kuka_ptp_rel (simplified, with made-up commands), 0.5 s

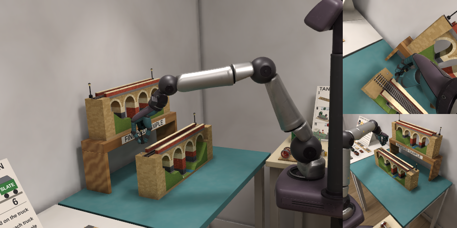R joints -24 28 7 68 -18 51 25, 617 283 218, 0 0 -100, 98 20 0, 6, tips 14 36 124, 24 58 125, 6 57 125, -10 43 56, -22 42 51. Torso joints 531. Camera -161 1477 643, 46 -86 -23, -88 -46 -6

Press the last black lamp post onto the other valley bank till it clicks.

PTP_REL {A1 -1.52, A2 1.28, A3 -0.61, A4 1.49, A5 -1.25, A6 -2.40, A7 2.35}
GRIP(0.0)
